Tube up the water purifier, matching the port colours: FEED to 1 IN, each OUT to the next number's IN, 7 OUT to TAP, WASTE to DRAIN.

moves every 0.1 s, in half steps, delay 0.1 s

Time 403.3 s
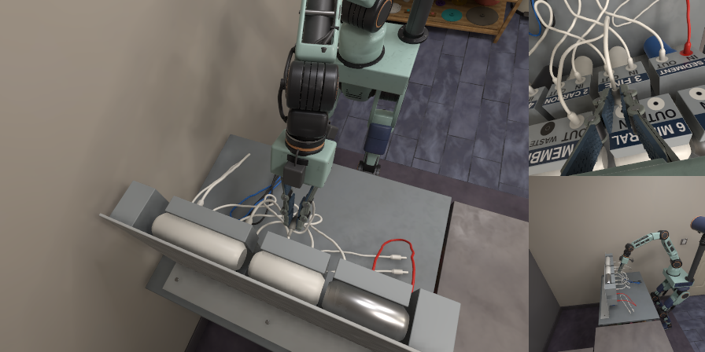C561 R495650306484592465592500460013e525567415

hold
hold
hold
R497502492
R493504483
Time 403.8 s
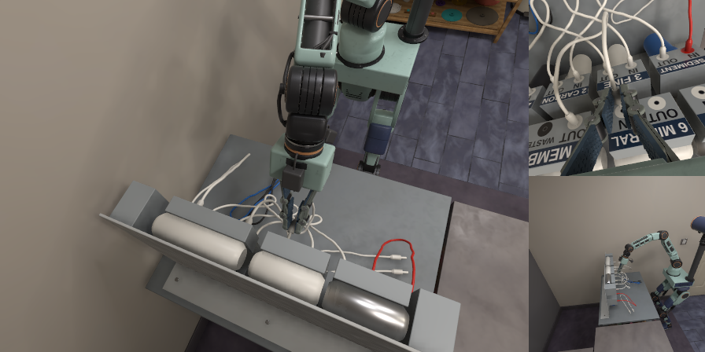C561 R495651305484592464591500460013e524568414

R491504481
R492500485
R494498489
R494500487
hold
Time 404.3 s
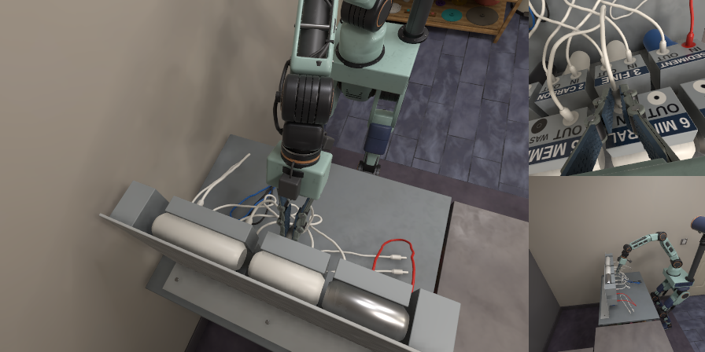C561 R493651302484592464591500460012e523570411

hold
hold
R494500487
R491500479
R488502476
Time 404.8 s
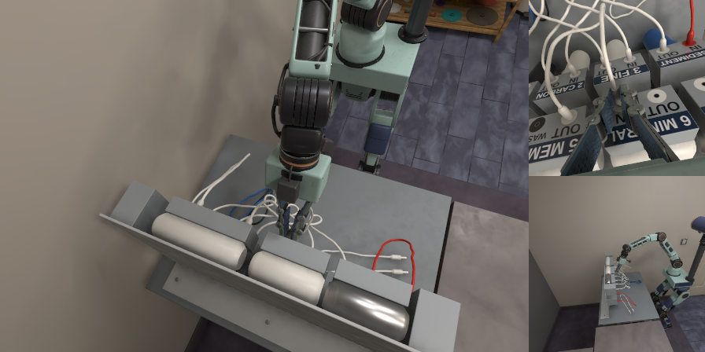C561 R493651300485592465591500460012e522571409

R487502472
R484502464
R482502462
R482502462
R484502464
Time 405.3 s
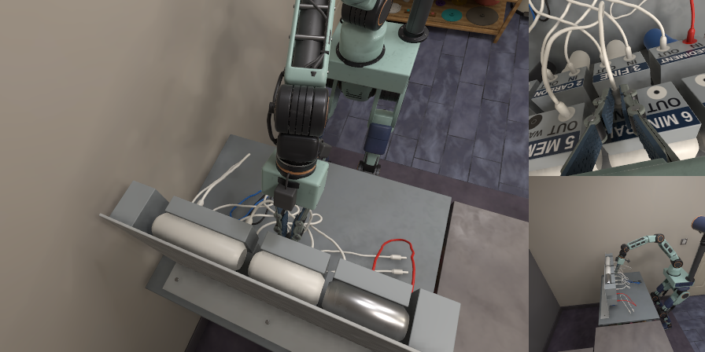C561 R492651298486594468591500459013e521575405

R490502475
R495500491e499486520
R500500498
R503500506
R500500502
